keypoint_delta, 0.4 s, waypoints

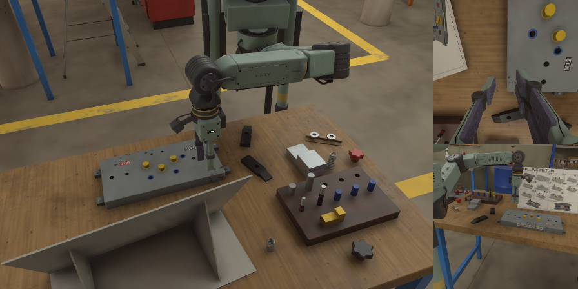R -39 632 691, -1 100 0, -31 0 95, 33. Base. Camera 731, -2 65 76, 100 2 0

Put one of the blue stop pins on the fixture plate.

R643486461502499501502499501 B500500500
